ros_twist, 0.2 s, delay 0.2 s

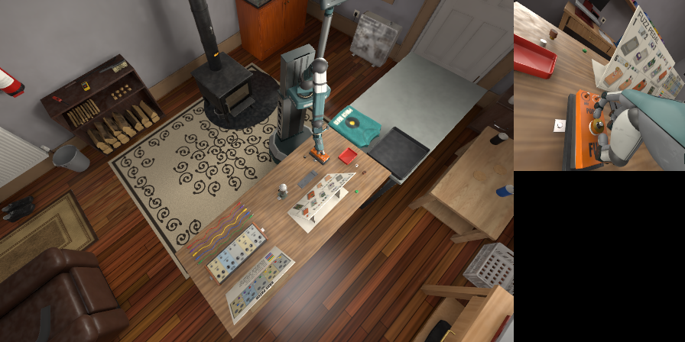R 518 -137 52, 1 0 -100, 95 -32 1, 6, tips 4 32 106, 30 63 108, 6 44 69. Base. Camera 1134 -807 1551, -41 12 -90, 42 90 -7

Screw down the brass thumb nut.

twist: {linear: {x: 0.000, y: 0.000, z: 0.000}, angular: {x: 0.00, y: 0.00, z: 0.00}}
gripper: {position: 0.000}
thumb: {thumb_x: 0.010, thumb_y: -0.005, thumb_z: 0.001}
index: {index_x: -0.003, index_y: 0.005, index_z: -0.002}
middle: {middle_x: 0.000, middle_y: 0.000, middle_z: 0.000}
cmd_vel: {linear: {x: 0.000, y: 0.000}, angular: {z: 0.00}}
